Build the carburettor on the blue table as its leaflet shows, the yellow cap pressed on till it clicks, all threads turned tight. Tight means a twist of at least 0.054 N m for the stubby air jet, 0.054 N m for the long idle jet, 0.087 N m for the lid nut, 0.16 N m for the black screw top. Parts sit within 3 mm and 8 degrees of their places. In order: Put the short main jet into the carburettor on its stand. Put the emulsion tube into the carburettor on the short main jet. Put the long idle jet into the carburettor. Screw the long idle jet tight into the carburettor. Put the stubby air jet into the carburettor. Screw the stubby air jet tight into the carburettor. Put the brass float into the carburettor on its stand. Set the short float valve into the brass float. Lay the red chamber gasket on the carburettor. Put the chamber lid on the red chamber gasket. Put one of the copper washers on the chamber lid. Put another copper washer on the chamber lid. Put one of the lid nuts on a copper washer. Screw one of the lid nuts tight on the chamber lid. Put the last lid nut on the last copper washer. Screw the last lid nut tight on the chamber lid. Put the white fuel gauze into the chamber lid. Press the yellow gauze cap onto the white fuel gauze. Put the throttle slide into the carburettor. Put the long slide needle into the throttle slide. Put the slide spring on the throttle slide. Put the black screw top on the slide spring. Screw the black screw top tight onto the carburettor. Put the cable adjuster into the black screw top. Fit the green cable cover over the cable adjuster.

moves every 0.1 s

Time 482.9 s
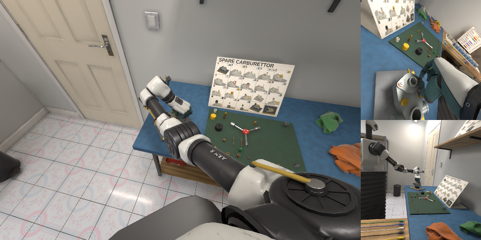C550 R506647384505600499598495479000t513536607i520556609m506545563r490542556l478542551e504595313 E474549

Rt499496500i499505500r500499500
Rt501493501i499508500m500499503r500499502l500499501
Rt503496500i499506499m500500506r500499504l500499503
Rt504499500i499502499m500500506r500499507l501498506
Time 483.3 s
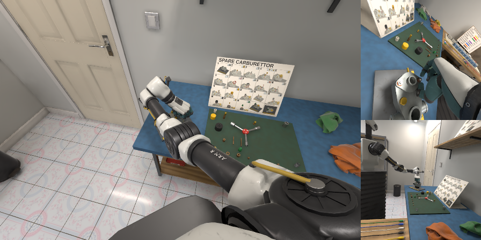C550 R506647384505600499598495479008t514530607i519563609m506544566r490540558l478541552e504595314 E474549

Rm500500506
Rt502501500m500499505l500500502
Rm500499504r500500502l500500502
Rm500500502r500500502
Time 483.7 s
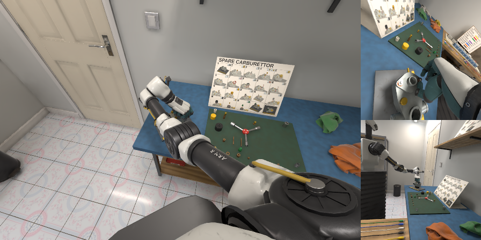C550 R506647384505600499598495479006t517531607i518563608m506543573r490540564l478540557e504595314 E474549

Rm500500502r500500502
Rr500500502l500500502
hold
Rl501500501
R500497499500499500500
R500490499500494500500
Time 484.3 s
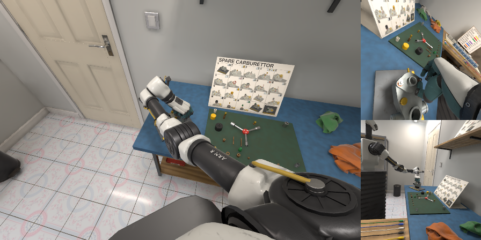C550 R506647384505600499598495480006t517531607i518563608m506543574r490540566l479540559e504595314 E474549

R499482498500488500500
R499476497500483500500
R500474497500481500500
R500476498500483500500
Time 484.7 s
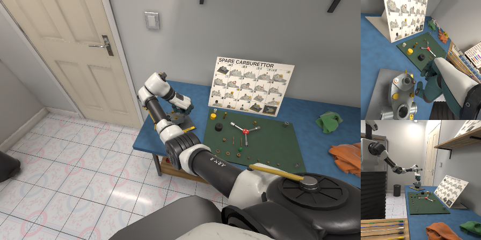C550 R506638384505600500600495504006t517531607i518563608m506543574r490540566l479540559e505602308 E474549

R500481499500486500500
R500489499500492499500
R500495499
hold
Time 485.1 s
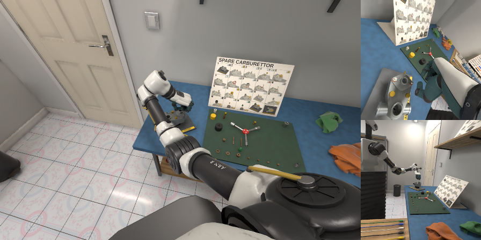C550 R506635384505600500599495514006t517531607i518563608m506543574r490540566l479540559e505604306 E474549

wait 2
Rt501500501i500501502
Rt501493509i499509511m499501511
Rt501477517i500524517m498510532
Rt499465516i503535514m499538547
